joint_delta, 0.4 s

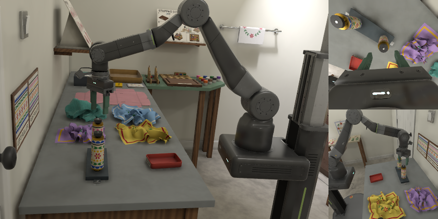R joints -3 50 59 0 71 138, 683 -37 204, -1 0 -100, 70 -71 -1, 65. Torso joints 482. Base. Camera 530 1231 592, -8 -96 -28, -100 6 8

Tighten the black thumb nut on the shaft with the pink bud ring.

R528401600500498473509 B500500500
